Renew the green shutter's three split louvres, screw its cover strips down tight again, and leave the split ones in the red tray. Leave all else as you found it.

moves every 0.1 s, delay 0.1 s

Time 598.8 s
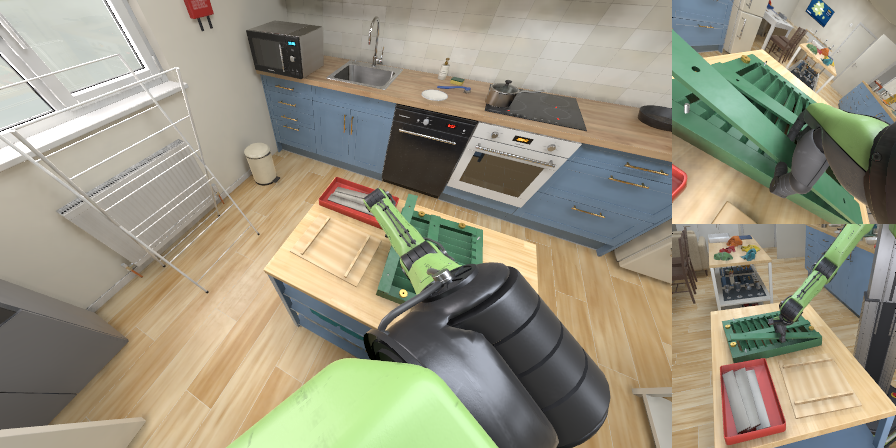C552 R562675372505600498593495463022t517521606i517571607m506545563r490543556e553612312 E465552

R499490498
R499490498499500499500
R499491498499500499500
R500494499
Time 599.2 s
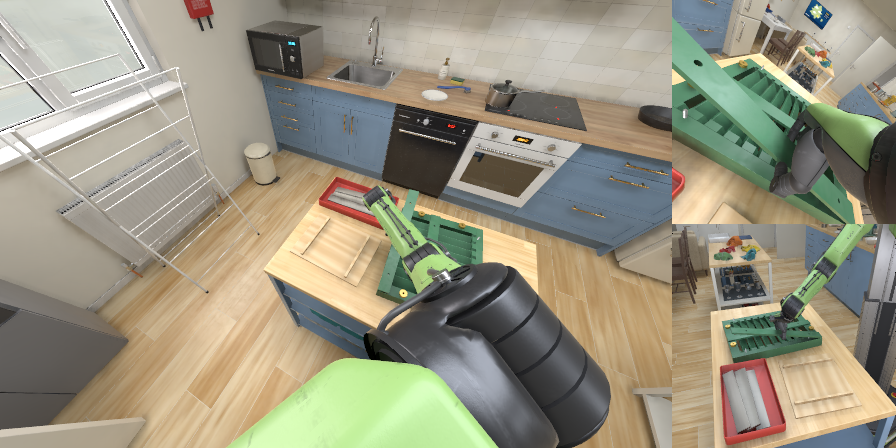C552 R561671371506600498593494463022t517521606i517571607m506545563r490543556e554612312 E465552

hold
hold
hold
R505502505500495501500
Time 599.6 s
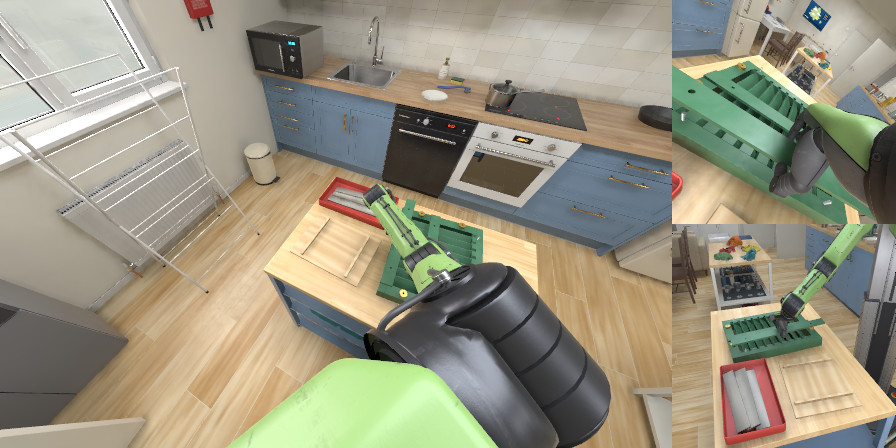C552 R561670371506600498593493463022t517521606i517571607m506545563r490543556e554612312 E465552

R512505510499490502500t499505499i501493498r499501499
R517507513498487502500
R517507514498486502500
R518507514499485502500
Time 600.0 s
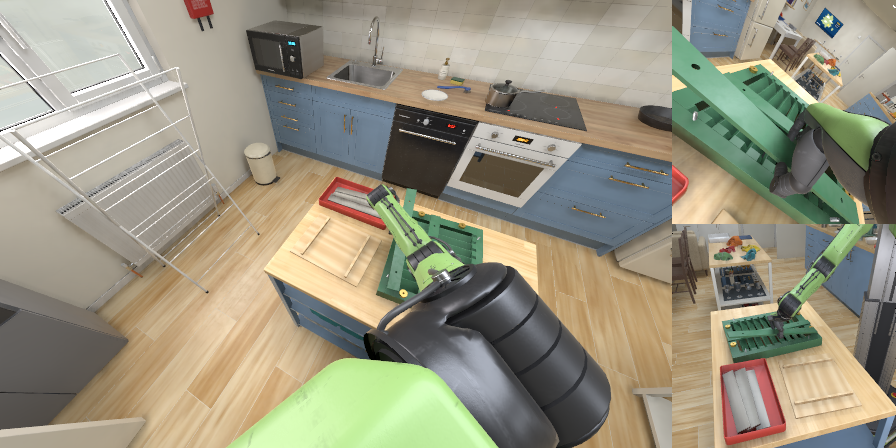C552 R566672375504600496597495476022t516521607i517571608m506545563r489544556e557611312 E465552

R518507514499484502500
R516507514499485502500
R514506513499487501500
R509503508500492501500
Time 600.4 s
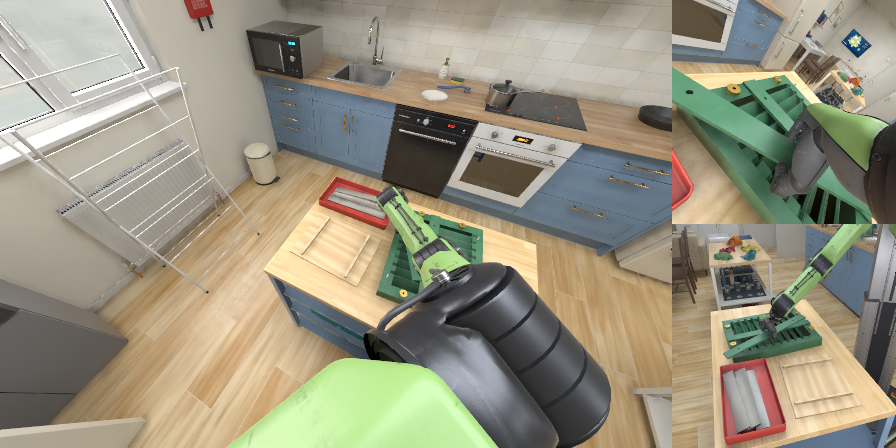C552 R574676381502600495600497498022t516521607i517571608m506545563r489544556e560609313 E465552

R503501503500497500500
hold
hold
hold
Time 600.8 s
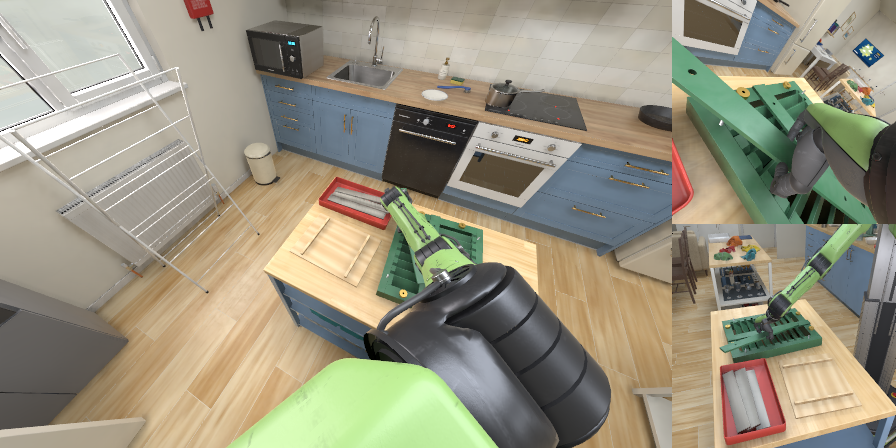C552 R575676383502600494600498503022t516521607i517571608m506545563r489544556e560609313 E465552

hold
B500500496
B500500484
B500500467
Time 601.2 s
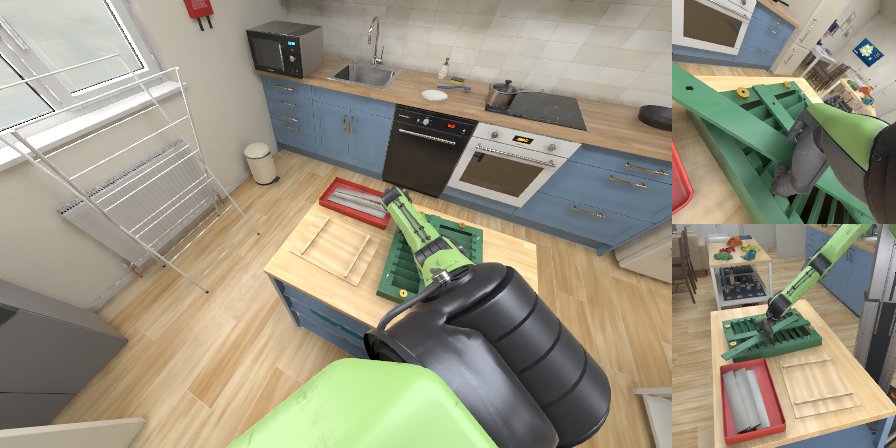C552 R575676382502600494600498503022t516521607i517571608m506545563r489544556e561609313 E465552

R502500499 B500500451
B500500439
B500500432
R500499500 B500500428
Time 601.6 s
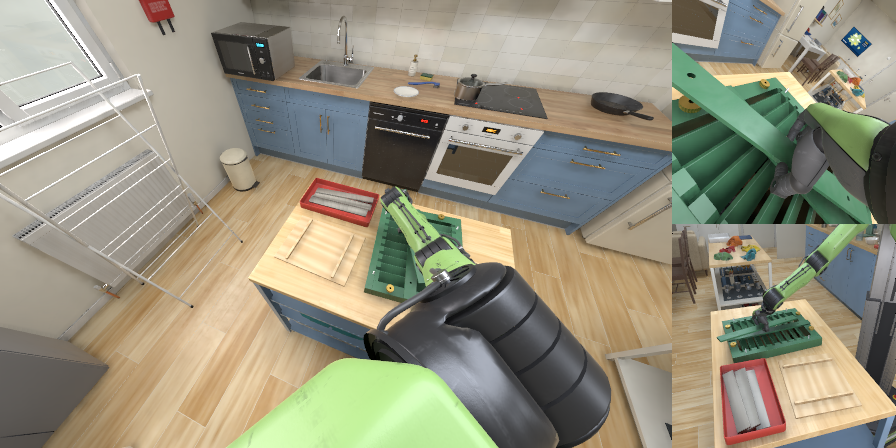C552 R576676382503600494600498502022t516521607i517571608m506545563r489544556e563609312 E465552

B500500431
B500500438
B500500450
B500500465
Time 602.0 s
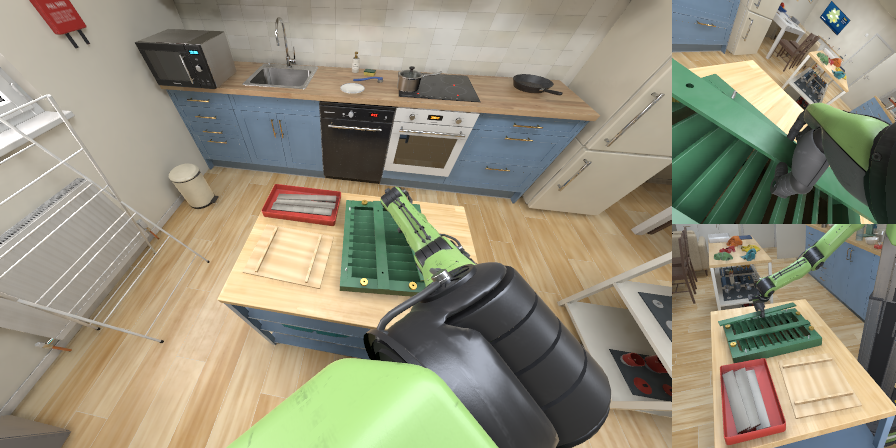C552 R576676382502600494600498502022t516521607i517571608m506545563r489544556e561609312 E465552

B500500483
R498499500
R497499500
hold
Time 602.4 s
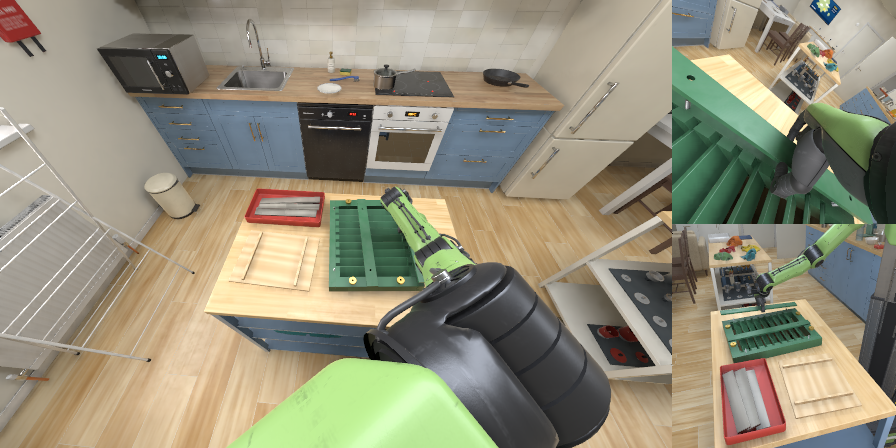C552 R575676383502600495600498502022t516521607i517571608m506545563r489544556e560609313 E465552

hold
hold
R500502499503501500500
R499505499506502500500
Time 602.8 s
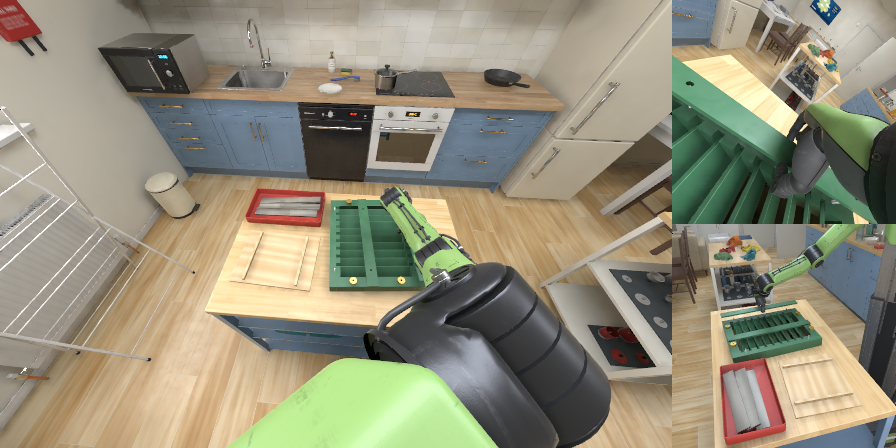C552 R575676383502600495600498502022t516521607i517571608m506545563r489544556e560609313 E465552

R499508499
R499509500502501501500
R499510500500500502500
R499510500
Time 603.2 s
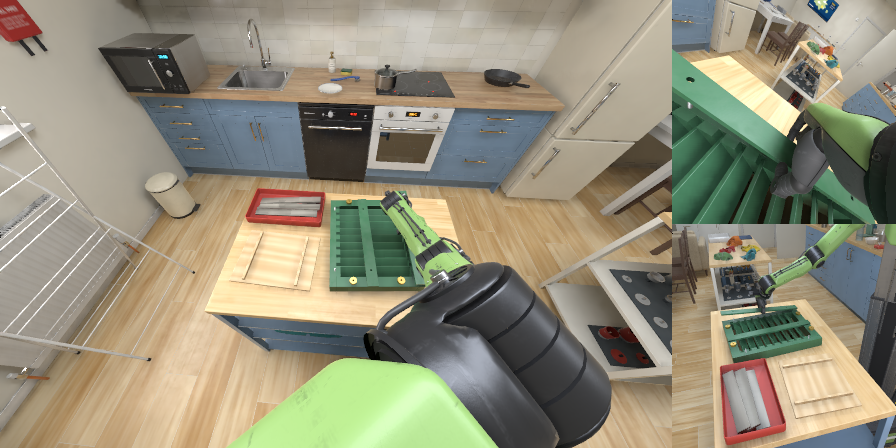C552 R575680383501600500600499500022t516521607i517571608m506545563r489544556e560610312 E465552

R499507500500500501500
hold
R500500499
R501500499
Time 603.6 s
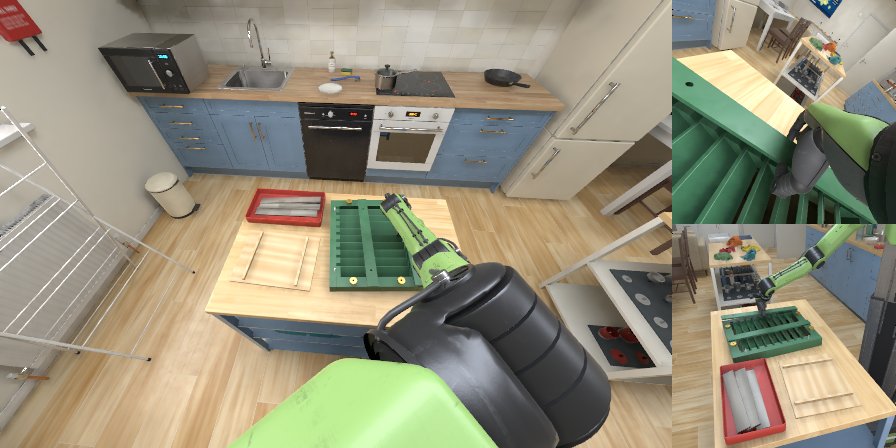C552 R575682382500600500600500500022t516521607i517571608m506545563r489544556e559610312 E465552

hold
R502500501
R501500502
R499500501
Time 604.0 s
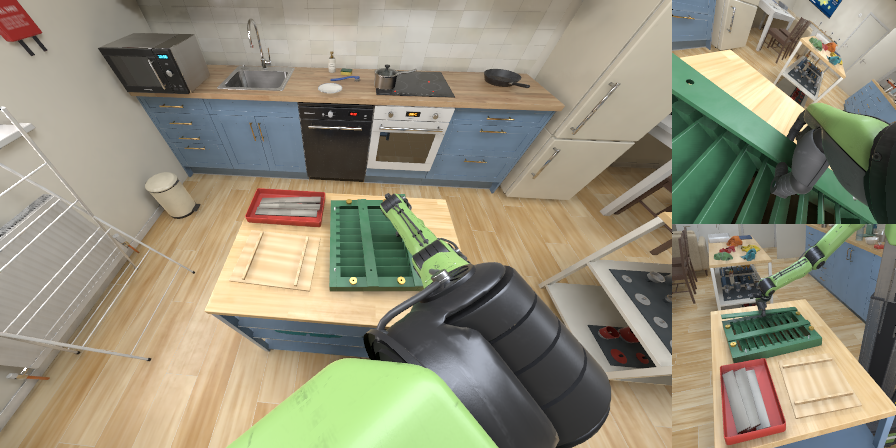C552 R575683382500600500600500500022t516521607i517571608m506545563r489544556e559610312 E465552

hold
R499500500
R500501500500500500500
hold
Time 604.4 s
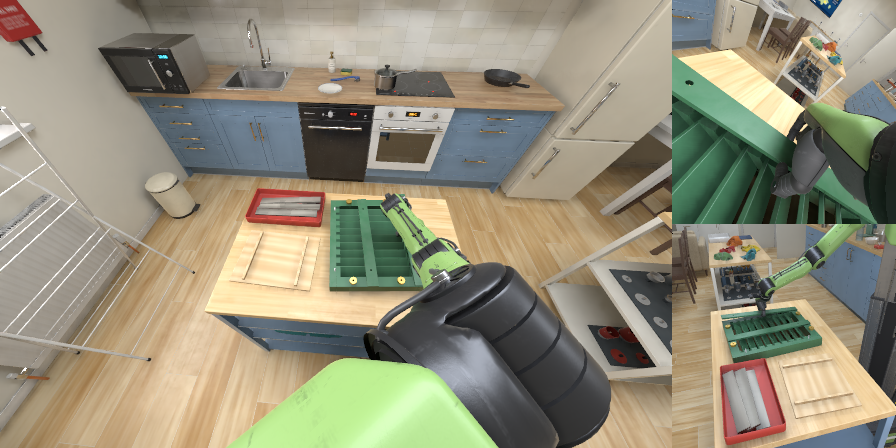C552 R575683383500600500600500500022t516521607i517571608m506545563r489544556e559610312 E465552

hold
R499499500
hold
R500501500
R500503500
R500503500
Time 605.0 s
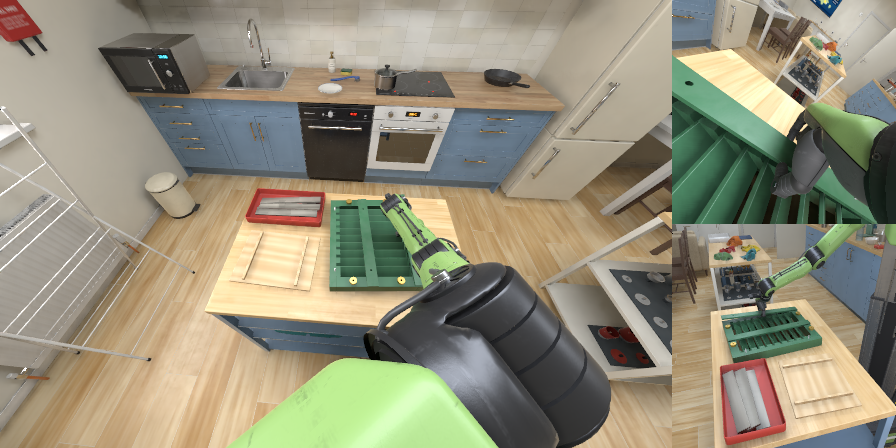C552 R575683383499600500600501500022t516521607i517571608m506545563r489544556e558610313 E465552

R499502499500500500500
R500501499
R501501500
hold
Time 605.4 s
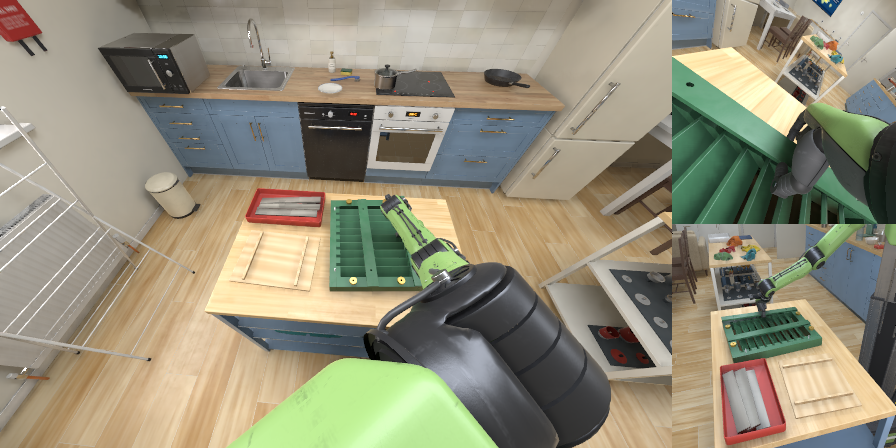C552 R575684382499600500600501500022t516521607i517571608m506545563r489544556e558610313 E465552

R499500500
R499500500500500500500
hold
hold
hold
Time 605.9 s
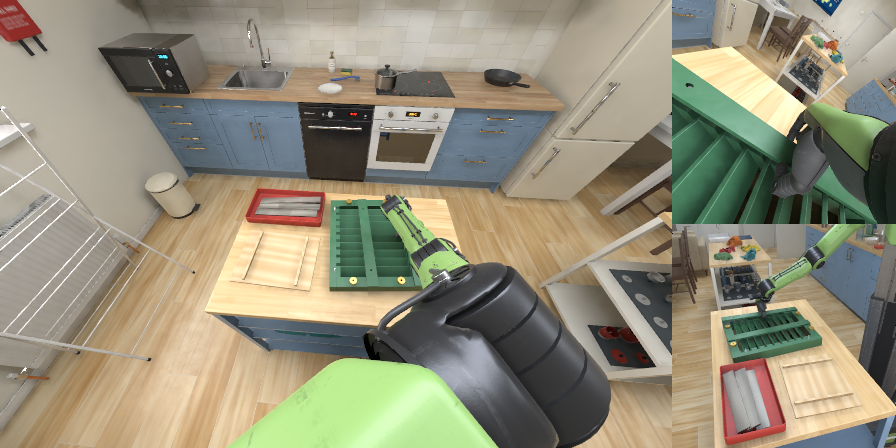C552 R575685383499600500600501500022t516521607i517571608m506545563r489544556e558610313 E465552

R500502500
R499504499500500501500
R499505499
R500505500
R500503500
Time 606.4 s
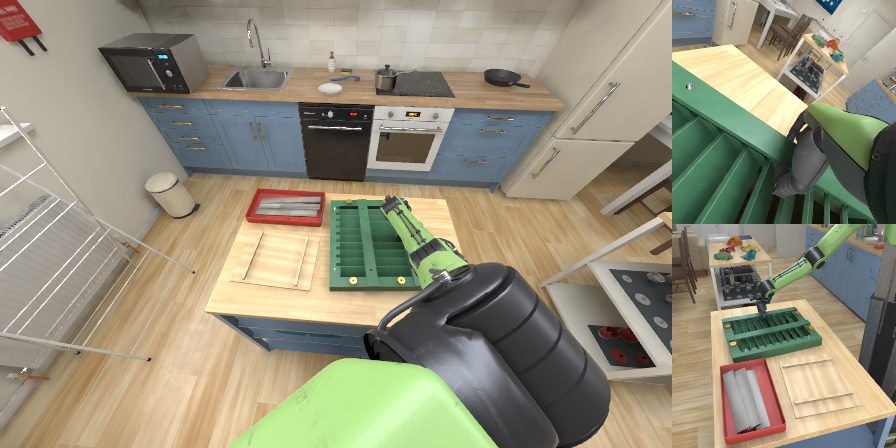C552 R575686382498600500600502500022t516521607i517571608m506545563r489544556e557610313 E465552

Rt501504499i501494498
R500502499500500500500t500501500i500498499
Rt500499501i500501500
Rt500497501i500502500
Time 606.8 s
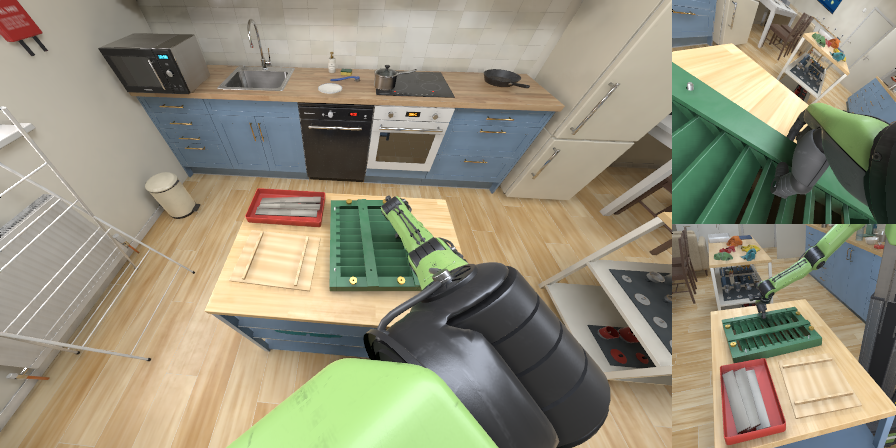C552 R575686383497600500600503500022t515522606i517573608m506545563r489544556e557610314 E465552

R500501499t499495501i500502500
Rt499494502i500503500
Rt500496501i499504500m500499505r500498504
Rm500498507r500499505
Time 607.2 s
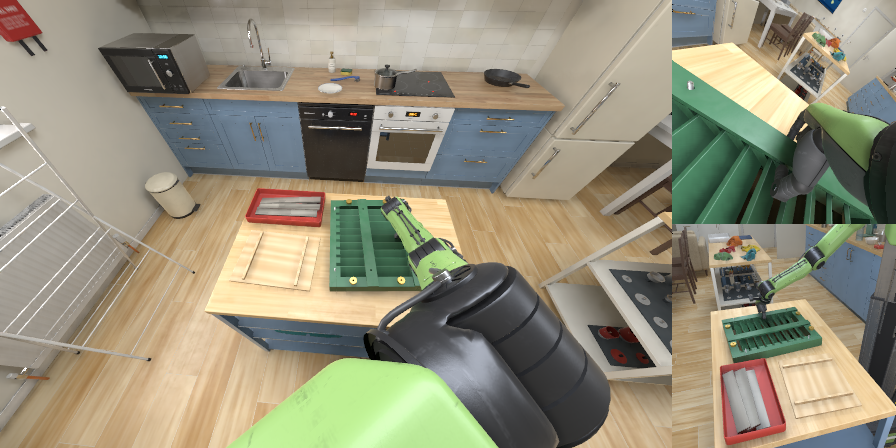C552 R575687382497600500600503500029t514516607i516576608m506545563r489543556e557610313 E465552

Rm500498507r501499505
Rt501500500m500500506r501499505
Rm500501504r500499505
Rm500501503r500499504
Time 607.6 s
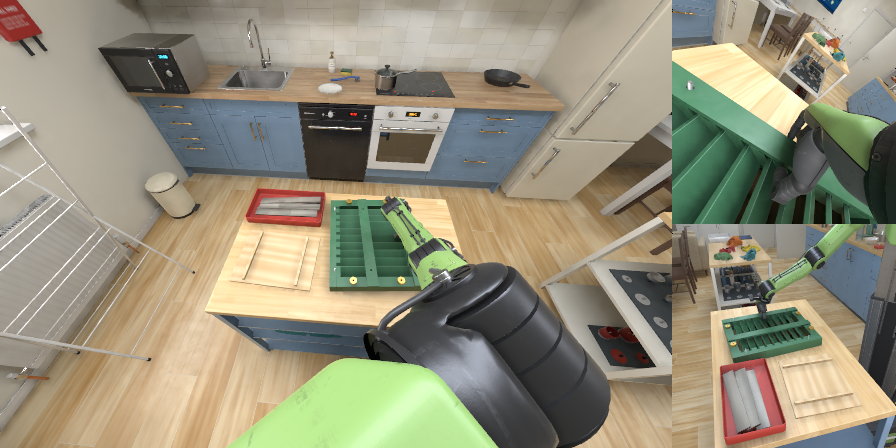C552 R575687382497600500600503500030t516515607i516578608m506543572r490541563e557610313 E465552

R500500500
Rr500499501
hold
R500499500
R500495500500500499500
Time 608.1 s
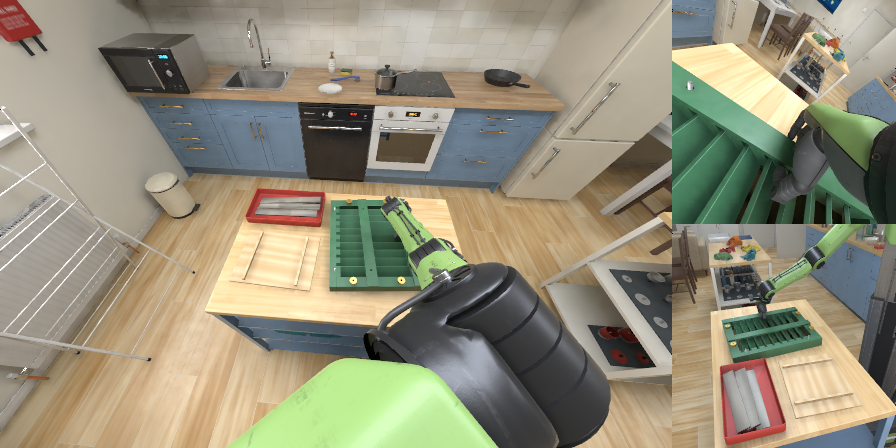C552 R575687382497600500600503500031t516515607i516578608m506544574r490540566e557610313 E465552

R499489500500501498500
R499483500500501498500
R497480498499502497500
R487484488499507498500
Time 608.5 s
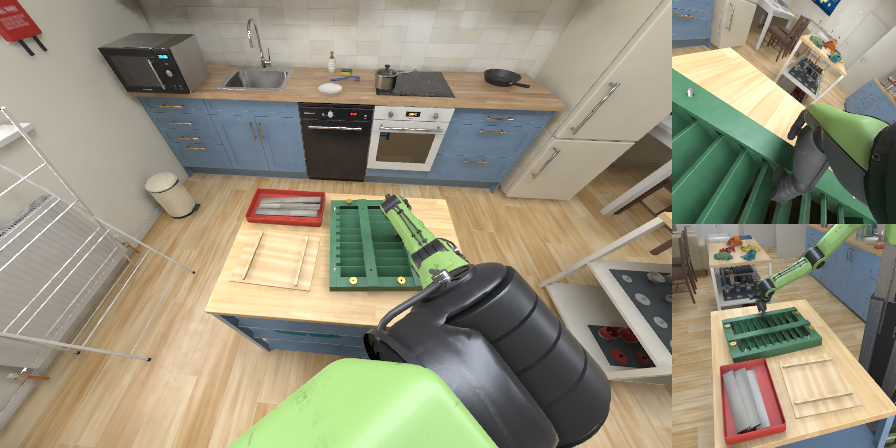C552 R575682382500600500600500499031t516515607i516578608m506544574r490540566e559610312 E465552

R477491479500512498500
R475496477500512499500
R480497482500509499500
R489499490500505500500
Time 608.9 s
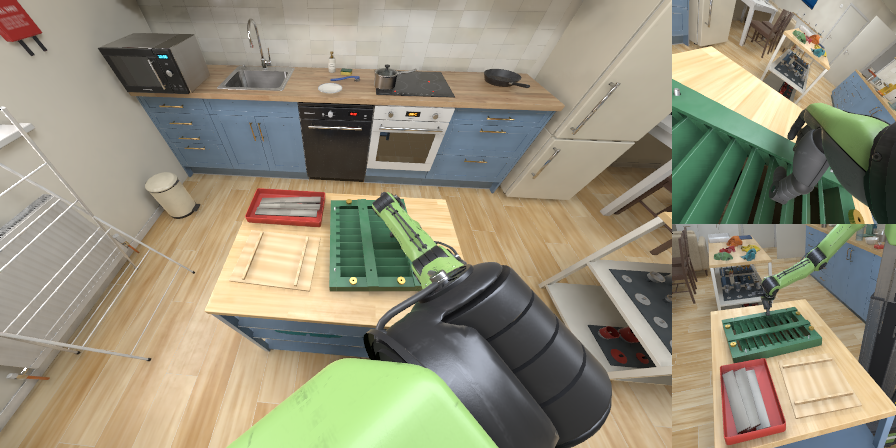C552 R567678375502600500599498485031t516515607i516578608m506544574r490540566e558613308 E465552

hold
hold
hold
B500500501
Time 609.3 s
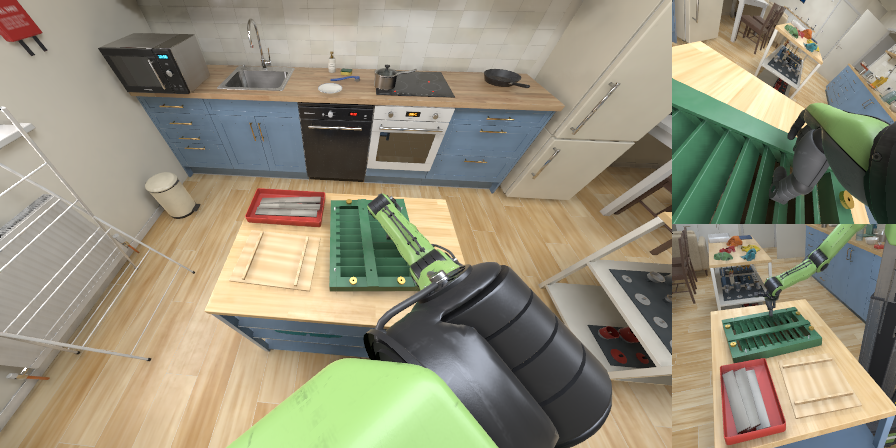C552 R565678373502600500598498482031t516515607i516578608m506544574r490540566e558614308 E465552

B500500511
B500500528
R498499500 B500500546
B500500557
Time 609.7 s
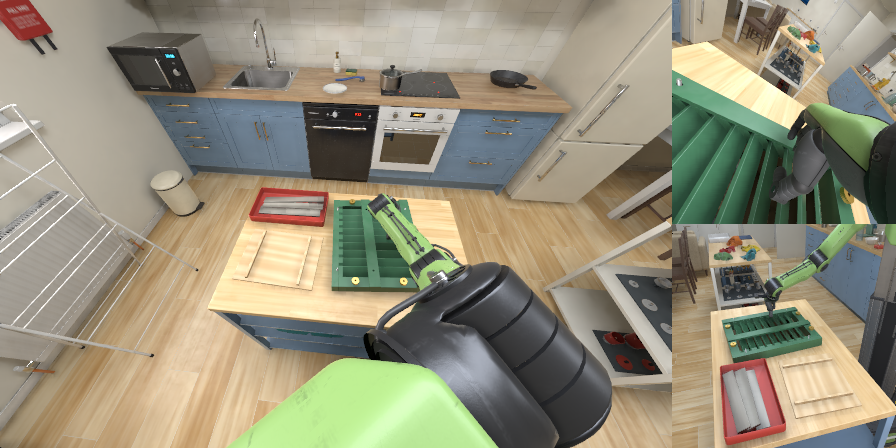C552 R565678374502600500598498482031t516515607i516578608m506544574r490540566e555614309 E465552

R498499500 B500500558
B500500548
B500500530
R502500499
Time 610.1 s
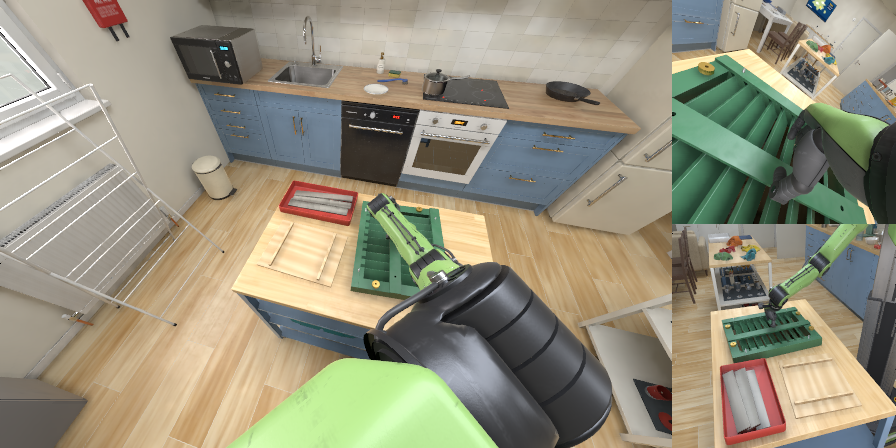C552 R565678373502600500598498482031t516515607i516578608m506544574r490540566e558614308 E465552

R503501500
hold
hold
hold
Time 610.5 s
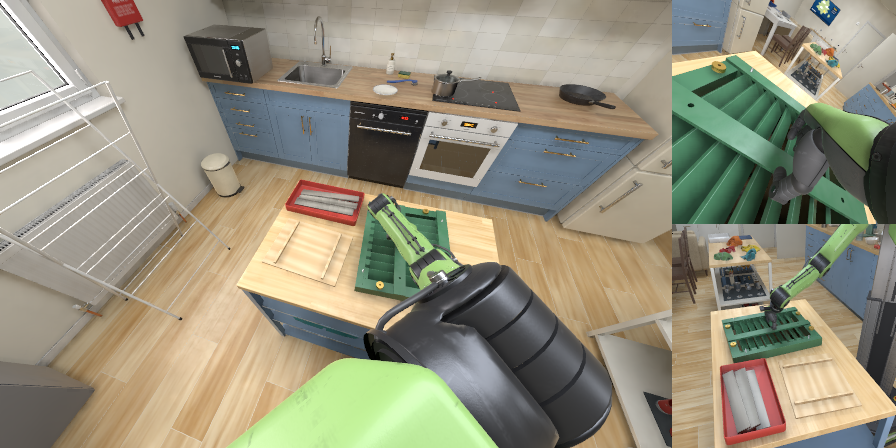C552 R565678373502600500598498482031t516515607i516578608m506544574r490540566e558614308 E465552

R499506500
R499512500500500502500
R500515500
R500514500501500502500
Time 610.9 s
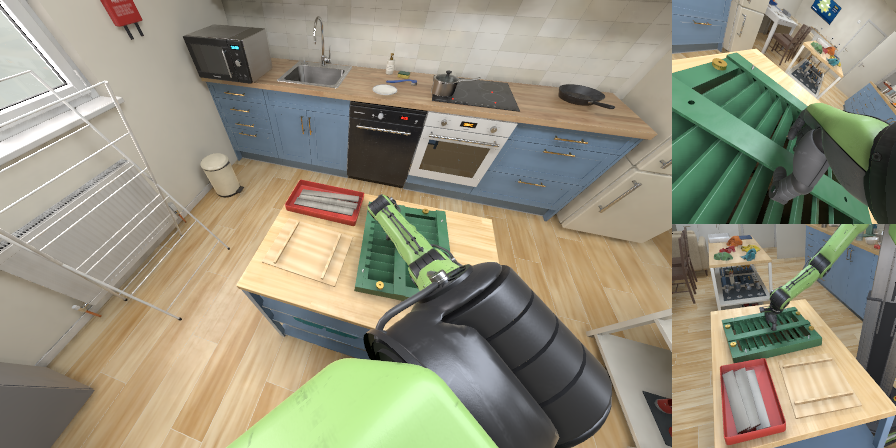C552 R565681374501600500598499482031t516515607i516578608m506544574r490540566e556614309 E465552

R500512500
R500509500
R500506500500500501500
R499505500
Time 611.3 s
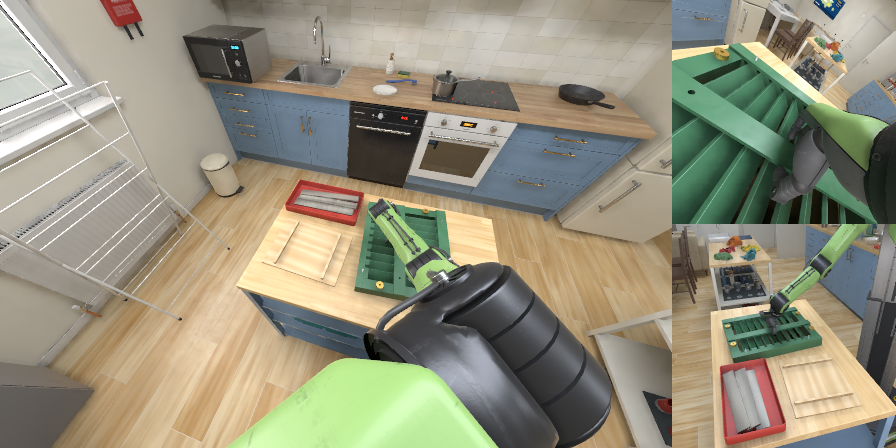C552 R565686374499600500598501482031t516515607i516578608m506544574r490540566e555614309 E465552

hold
hold
hold
Rt501504499i501495500
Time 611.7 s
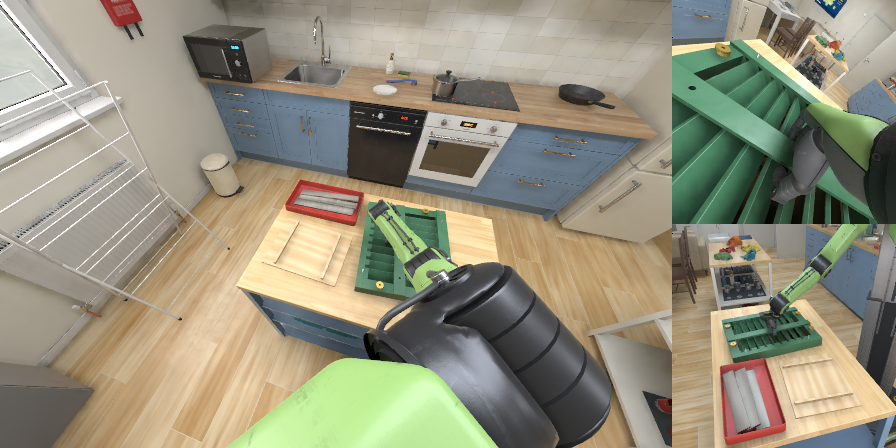C552 R565687374498600500598502482031t516515607i516578608m506544574r490540566e555614309 E465552

hold
Ri501495500
Rt500504500i500495500
Ri500495500
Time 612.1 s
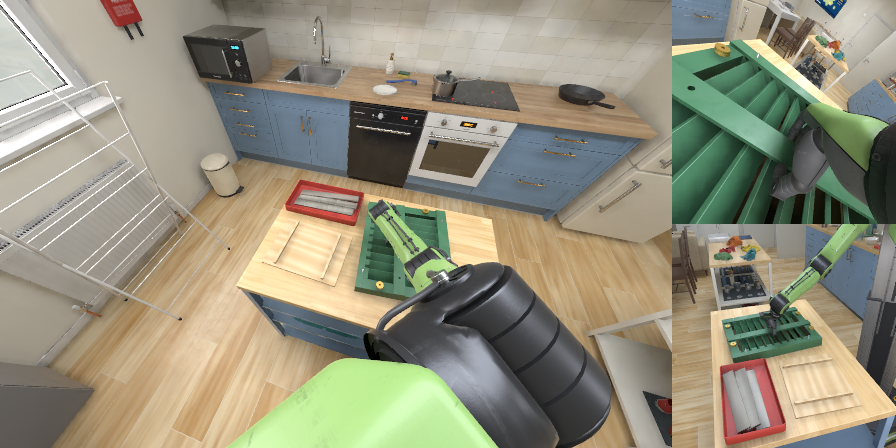C552 R565687374498600500598502482023t516520607i517572608m506544574r490540566e555614309 E465552

Rt500499500i500499500
Rt500501499i501497498
Rt500504498i501495497m500500497r500500497
Rt500506498i501494497
Rt500505499m500500497r500500497
Rt501506499i501493499m500500497r500500497
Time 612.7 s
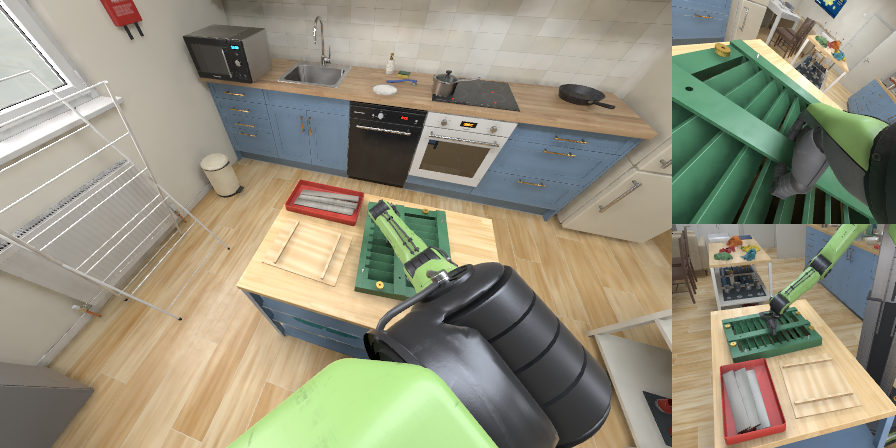C552 R565687374498600500598502482022t516521606i517571607m506544571r490540563e555614309 E465552

Rm500500497
Rm500500497r500500497
hold
Rt500506498m500500497r500501497
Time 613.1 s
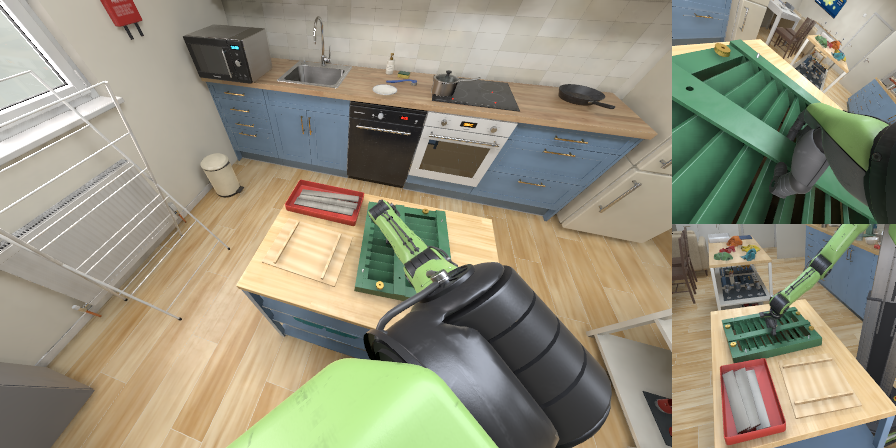C552 R565687374498600500598502482022t517521607i517571608m506544568r490540560e555614309 E465552

R500499500
R500497500
R500494499500501499500i501493497m500501498r500501498
R499491499
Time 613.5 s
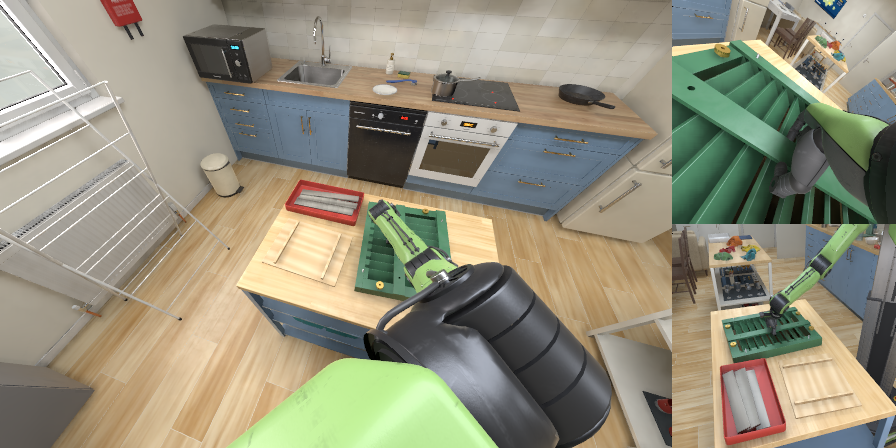C552 R565686374499600500598501482021t517521606i517571608m506544565r490541557e555614309 E465552

R499487500500500498500
R500482500m500501499r500501500
R500484500499500498500
R500491500
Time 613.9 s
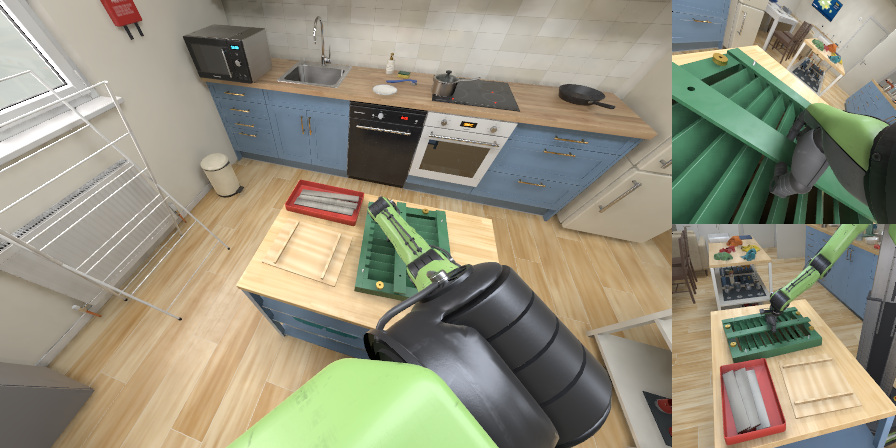C552 R565680373501600500598499482022t517521606i517571608m506545563r490542556e557614308 E465552

hold
hold
hold
R494497501501503500500
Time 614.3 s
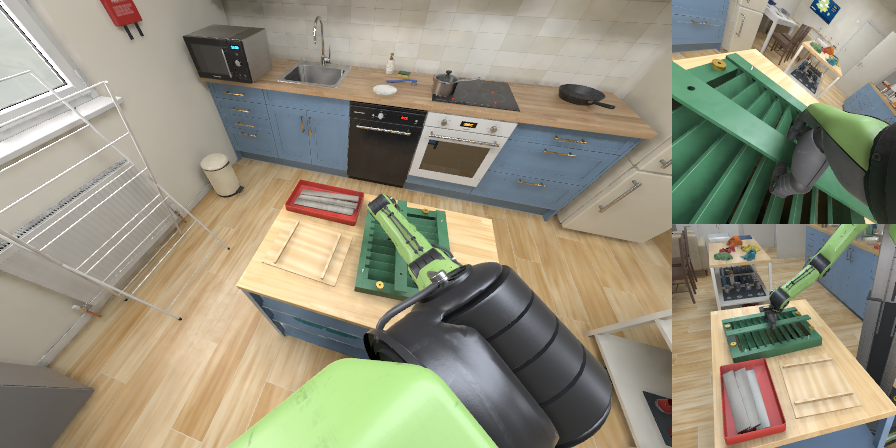C552 R565679373502600499598498482022t517521606i517571608m506546563r490543556e557614308 E465552

R487494502501507501500
R479492503501510502500
R477493504500512502500
R485496502500508501500
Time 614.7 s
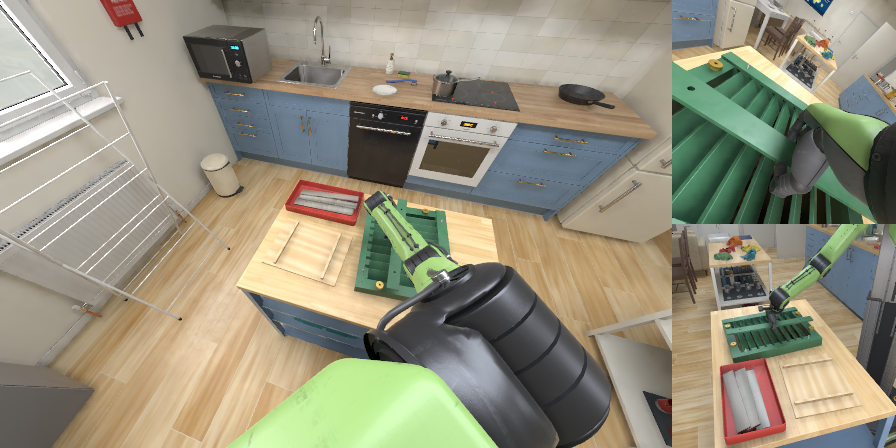C552 R559677375500600501596500471022t517521606i517571608m506546563r490543556e551613312 E465552

hold
R500500499
hold
hold
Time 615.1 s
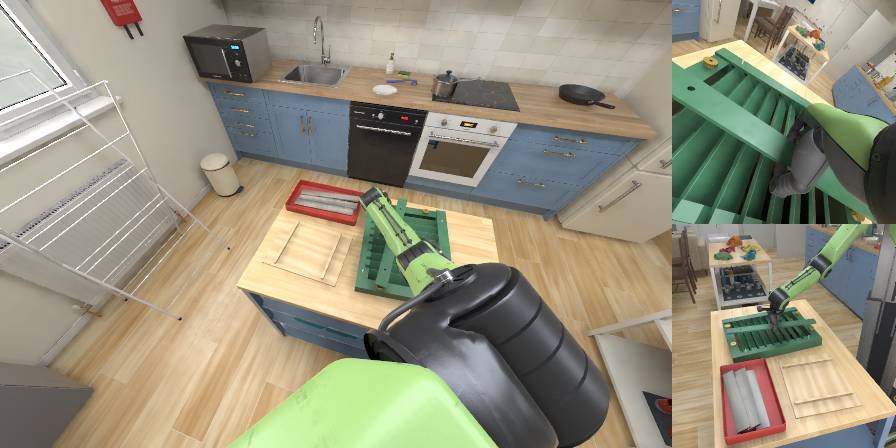C552 R556676375499600501594501467022t517521606i517571608m506546563r490543556e550612313 E465552

hold
R499500501
R499500501
R499500500
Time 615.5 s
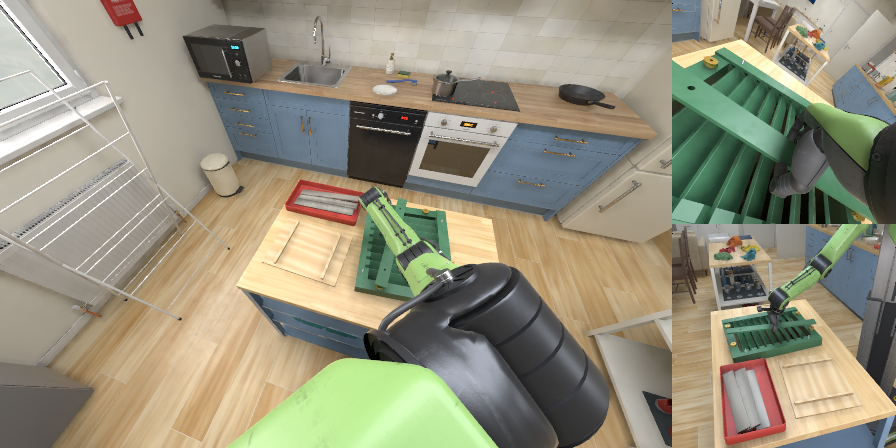C552 R556676375499600501594501467022t517521606i517571608m506546563r490543556e550612313 E465552

R499499500500500500500
hold
hold
B500500506
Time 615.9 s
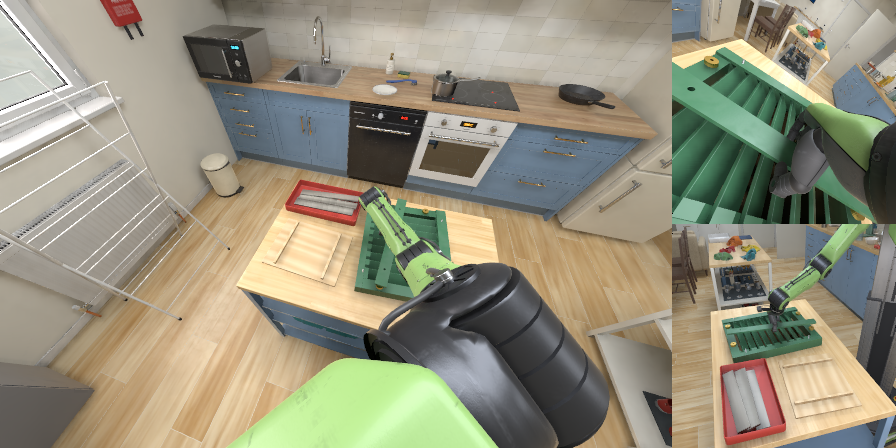C552 R556676375499600501594501467022t517521606i517571608m506546563r490543556e550612313 E465552

B500500520
R499500500 B500500537
B500500548
B500500547
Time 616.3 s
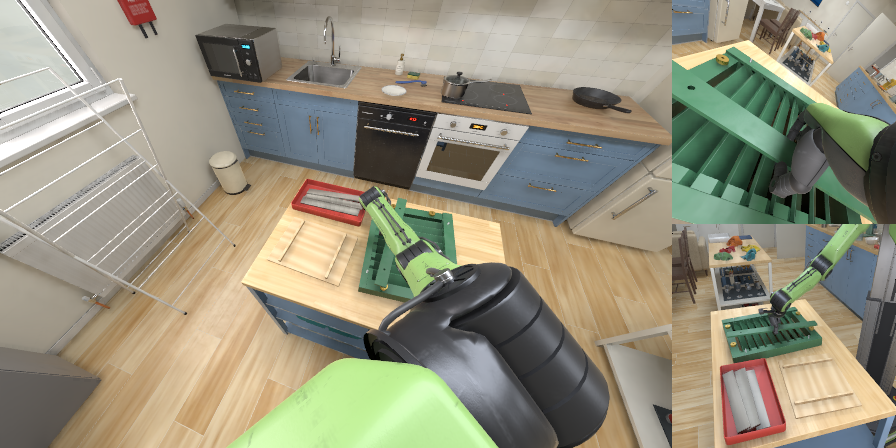C552 R555676375499600501594501467022t517521606i517571608m506546563r490543556e547612314 E465552

R499499499 B500500534
hold
R502500499
R502500500
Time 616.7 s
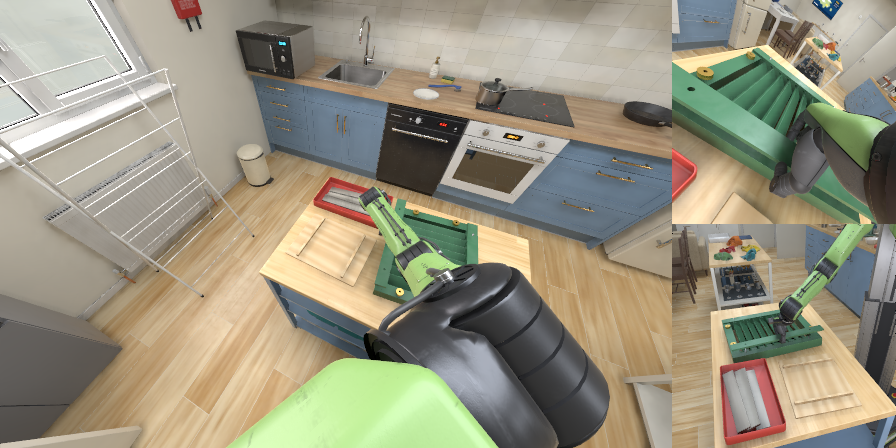C552 R556676375499600500594501467022t517521606i517571608m506546563r490543556e551612313 E465552

hold
hold
hold
hold
